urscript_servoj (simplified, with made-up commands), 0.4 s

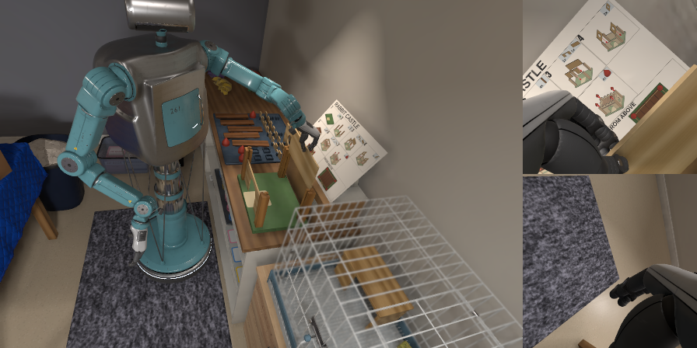R joints -22 22 -16 94 -15 -76 52, 156 -361 732, -53 -18 -83, 74 -57 -35, 96, tips 15 -12 123, 21 106 124, 4 106 125. L joints 68 28 -60 88 25 -106 81, 577 235 1127, 3 7 -100, -75 -66 -7, 1, tips 16 -38 124, 20 -54 125, 5 -54 125. Torso joints 449. Base. Camera 811 -725 1774, -30 70 -65, 85 51 15
right: servoj([-0.3764, 0.3887, -0.2848, 1.6410, -0.2628, -1.3178, 0.9158])
right: rq_move(0)
right: set_thumb([0.015, -0.012, 0.123])
right: set_index([0.021, 0.106, 0.124])
right: set_middle([0.004, 0.106, 0.125])
left: servoj([1.1902, 0.4864, -1.0546, 1.5429, 0.4298, -1.8427, 1.4053])
left: rq_move(254)
left: set_thumb([0.016, -0.038, 0.124])
left: set_index([0.020, -0.054, 0.125])
left: set_middle([0.005, -0.054, 0.125])
set_torso([0.449])
set_base([0.000, 0.000, 0.0000])

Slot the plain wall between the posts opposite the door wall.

left: servoj([1.1278, 0.4834, -1.0725, 1.5197, 0.3881, -1.7802, 1.4322])
left: rq_move(255)
left: set_thumb([0.018, -0.057, 0.117])
left: set_index([0.020, -0.042, 0.120])
left: set_middle([0.005, -0.047, 0.121])
set_base([0.000, 0.000, 0.0005])
